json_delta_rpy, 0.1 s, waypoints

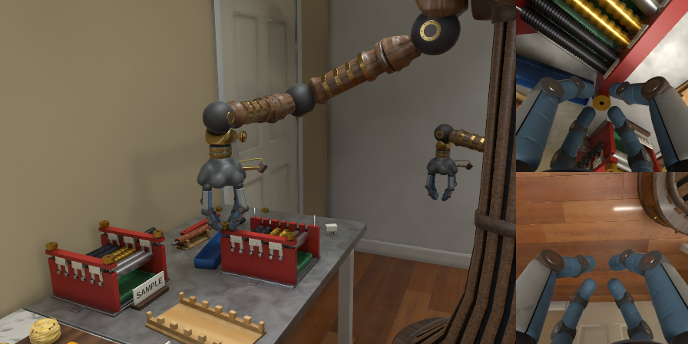R 421 -357 725, 0 -1 -100, 32 95 -1, 31, tips 0 -25 178, 26 0 179, 0 26 178, -26 0 179. L 295 822 909, 0 0 -100, -94 -33 0, 35, tips 0 28 179, 28 0 179, 0 -27 179, -26 0 179. Base. Camera -685 1362 1309, 81 -54 -23, -56 -83 -3

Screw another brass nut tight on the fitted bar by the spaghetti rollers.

{"right": {"position": {"x": -0.1, "y": -0.8, "z": -0.3}, "thumb": {"thumb_x": 0.0, "thumb_y": -0.3, "thumb_z": -0.1}, "index": {"index_x": 0.4, "index_y": -0.3, "index_z": 0.1}, "middle": {"middle_x": -0.1, "middle_y": -0.2, "middle_z": 0.0}, "ring": {"ring_x": 0.0, "ring_y": -0.4, "ring_z": 0.1}}, "left": {"position": {"x": -0.1, "y": 0.6, "z": 0.4}, "rotation": {"roll": 0.1, "pitch": 0.5, "yaw": 23.5}, "grip": 0.19, "thumb": {"thumb_x": 0.0, "thumb_y": 2.1, "thumb_z": 0.1}, "index": {"index_x": 0.9, "index_y": -0.4, "index_z": 0.4}, "middle": {"middle_x": 0.0, "middle_y": -1.2, "middle_z": 0.0}, "ring": {"ring_x": -2.9, "ring_y": 0.2, "ring_z": 0.2}}, "base": {"forward": -0.1, "left": 0.2, "turn_left": 0.0}}
